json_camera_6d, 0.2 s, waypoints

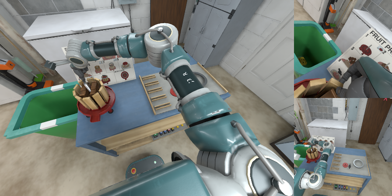R -369 -107 566, -9 63 77, -71 -59 39, 0, tips 15 37 124, 16 58 125, 6 45 63, -10 43 56, -22 42 51. Base. Head -18 55. Camera 590, 0 -57 -82
{"arm": {"position": [-0.369, -0.107, 0.566], "rotation": [-0.700, 0.510, -0.499, -0.708, -0.588, 0.391], "gripper": 0.000, "thumb": [0.015, 0.037, 0.124], "index": [0.016, 0.058, 0.125], "middle": [0.006, 0.045, 0.063], "ring": [-0.010, 0.043, 0.056], "little": [-0.022, 0.042, 0.051]}, "base": [0.000, 0.000, 0.000], "head": [-0.322, 0.962]}

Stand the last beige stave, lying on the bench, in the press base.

{"arm": {"position": [-0.369, -0.105, 0.567], "rotation": [-0.700, 0.511, -0.499, -0.708, -0.588, 0.392], "gripper": 0.000, "thumb": [0.017, 0.049, 0.119], "index": [0.018, 0.046, 0.120], "middle": [0.006, 0.044, 0.064], "ring": [-0.010, 0.044, 0.055], "little": [-0.021, 0.041, 0.052]}, "base": [0.000, 0.000, 0.000], "head": [-0.304, 0.955]}
